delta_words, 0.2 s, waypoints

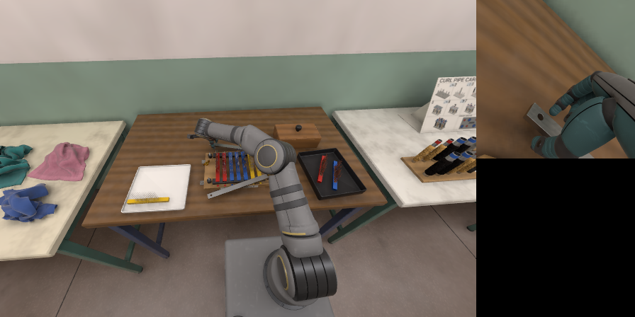R -114 598 597, 0 100 0, 21 0 98, 19, tips 13 17 104, 13 61 105, 5 37 63. Base. Head -4 50. Camera 635, 0 77 64, 100 0 0

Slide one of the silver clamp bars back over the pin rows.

R right 0 close 6t500504500i500496500m500500500 B500500500 E500500
